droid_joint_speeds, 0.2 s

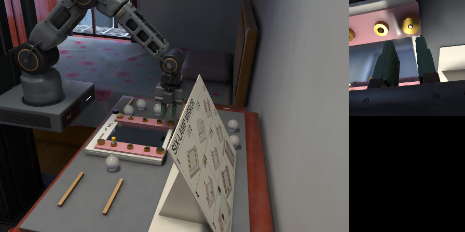R joints 1 36 95 0 49 89, 550 -13 93, -1 -1 -100, 100 0 -1, 25. Torso joints 440. Base. Camera 716 -966 599, -13 87 -47, 98 18 6

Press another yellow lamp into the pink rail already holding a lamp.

[-0.38, 0.48, -0.87, 0.00, 0.39, 0.37, 0.74, 0.000, 0.000, 0.000, 0.00]
